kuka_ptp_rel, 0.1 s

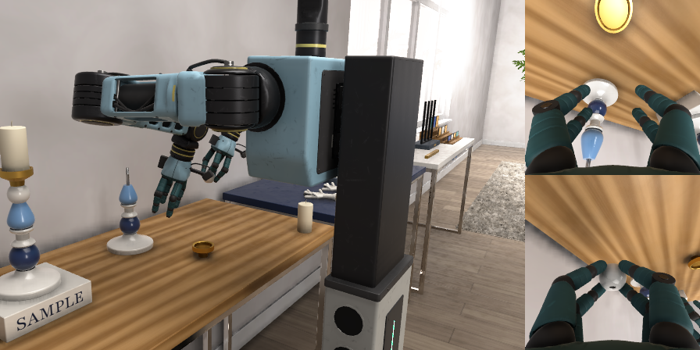R joints 92 64 -109 91 -70 50 48, 545 -276 149, 24 40 -88, -87 50 -1, 14, tips 19 -15 130, 19 16 130, -19 16 131, -19 -17 131. L joints 89 16 -104 103 70 -85 32, 441 22 137, 26 15 -95, -52 85 0, 59, tips 19 38 131, 19 -37 131, -19 -37 131, -19 37 131. Torso joints 749. Base. Camera -385 826 485, 54 -81 -23, -83 -56 3

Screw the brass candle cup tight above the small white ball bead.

R: PTP_REL {A1 1.36, A2 -1.65, A3 0.48, A4 1.42, A5 -1.18, A6 0.69, A7 3.98}
R: GRIP(0.2)
L: PTP_REL {A1 -2.19, A2 -0.85, A3 1.38, A4 -1.35, A5 1.07, A6 -0.39, A7 7.71}
